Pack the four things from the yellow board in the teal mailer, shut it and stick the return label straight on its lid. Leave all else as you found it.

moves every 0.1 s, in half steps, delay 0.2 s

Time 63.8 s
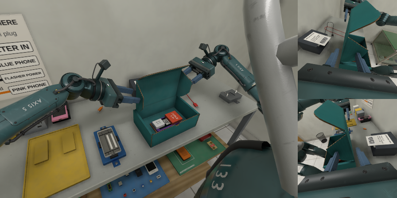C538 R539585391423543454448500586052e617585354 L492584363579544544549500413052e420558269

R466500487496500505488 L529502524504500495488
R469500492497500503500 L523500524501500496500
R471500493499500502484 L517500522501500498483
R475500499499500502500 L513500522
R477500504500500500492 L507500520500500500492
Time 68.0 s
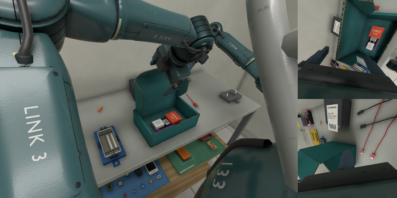C538 R544585408451583474564554554000e608563361 L514567366471582550540557428110e467506294

hold
R500500500 L500500500
hold
L499504502498500499500
L493524506490498494500
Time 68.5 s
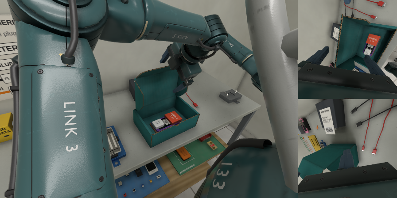C538 R543585409455585473573552544000e604560362 L520567370472582550540557428110e476508298

L490546509481498488500
L492550503477498487500
L502542490479496488500
L517526468487498490500
R497500497 L530516452491500494500
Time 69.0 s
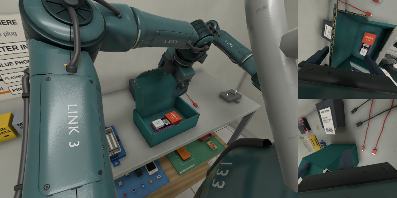C538 R543585409455585473573552544000e604560362 L519576371478590537545543422110e473514302

R477506482 L535520445491500494500
R454514465500502500500 L534530447487500490500
R432526450 L531534450474500483500e493516508
R421532439498502499500 L527530453463500479500
R426542441 L524522462453500473500
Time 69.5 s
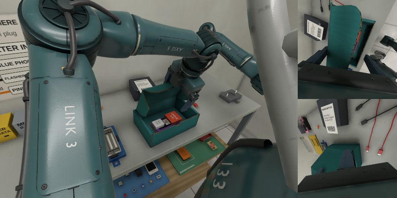C538 R536587404455585474573552544000e604563361 L526583357485595526549530418110e472516303

R437550452 L518512471448500469500
R451558461 L512506479452500470500
R458562464 L508504486462500476500
R465558469 L503504493477500487500
R473546476 L501502498491500494500
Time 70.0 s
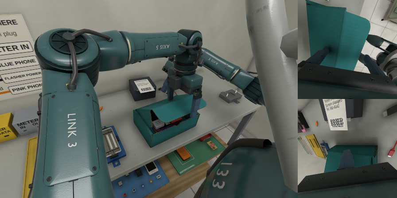C538 R518601390455586474574552543000e600572360 L532586349509598484550482415110e469527308

R486526486
R495508496
hold
hold
R500506496e500514496 L496504505500500500487
R497514490e505518493 L494506510500500500475
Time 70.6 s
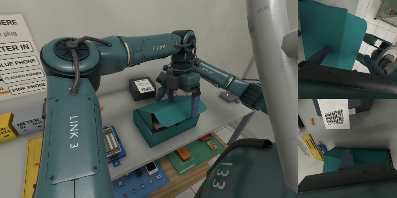C538 R513609386455586474574552543000e599577359 L532586348513597478549474417110e469531310

R496518488500502500500 L493506512
R497514490 L494504510500500500476
R498508493 L494504510
L494504510502500501487
L494508509513500510500
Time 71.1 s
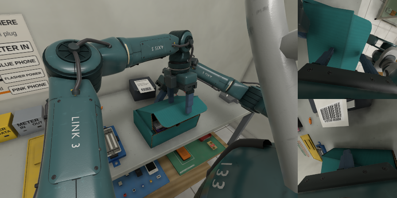C538 R513612384455585474574552542000e599580358 L530587351513597478549474417078e469532310

L495512507528500517492
L495514507542500525500
L494512510550500531491
L493512512554500532500
L495510513554500532492
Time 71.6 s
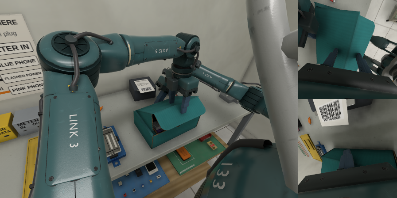C538 R513612383455585474574552542000e599581358 L529589353502600497551497414057e469526308

L496510511550500531500e550448483
L496510511544500526500e555458487
L498516506532500521500
L503522499524500516500
L503526497523500513500
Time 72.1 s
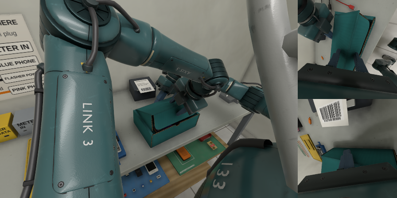C538 R512612384455585474574552543000e599580358 L528592355475587543544550426042e479513303

L503524497521500512500
L502514501
L499504504506498502500
hold
L499500504
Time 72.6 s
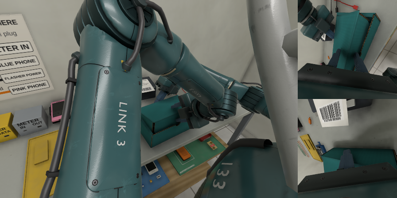C538 R512612384455585474574552543000e599580358 L529598354466574558537567436042e490511303

L499500504496500499503
L500502500482500491500
L501504496467498481500
L502506494456498474500
L505508493450500469500
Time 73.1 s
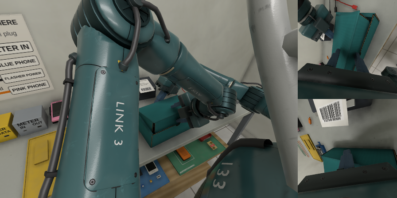C538 R513612384455585474574552543000e599580358 L529598353468578554539563433045e487512304

L506510491447500466500
R502500501 L504516491447500466500
R504488512 L503522493450500469500
R511472526 L502526494456500474500
R529454535 L501524496471500482500
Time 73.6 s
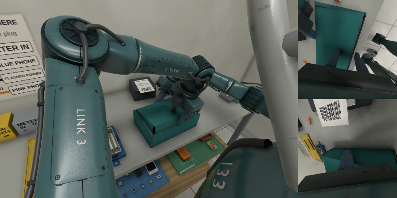C538 R513612383455586474574552543000e599580358 L530599351490598517550519416045e471524308

R550442541 L501522496484500492500
R563430548
R565426553500500500510 L500500500498500499500
R546438552497506503507 L499474504
R526454553492516503515 L495444507500498500503
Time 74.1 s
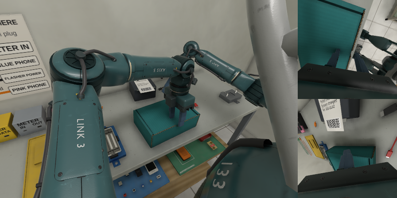C538 R523599393455585474574552542000e602572360 L530605350507599488550486415045e468535311

R506474539483532506500 L486424509500494500503
R492490520475546509517 L477422510500488500503
R490498515472552511500 L472440511501470503500
R485496516471552512513 L469462507502450505504
R485498518473552513500 L465476506502442505500e485468479
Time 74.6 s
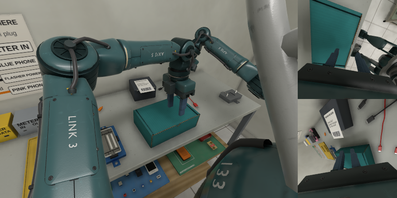C538 R529588404447581475578559523019e603567361 L528592352507599488553486416051e467529309

R483500517473552513513 L461480506500442504505e485470477
R483502517473550513500 L461482506500442504500
R480504518471550512514 L459484505502442505504
R479504520471552512500 L457482507502442505500
R479506520471550512511 L458482507500442504504
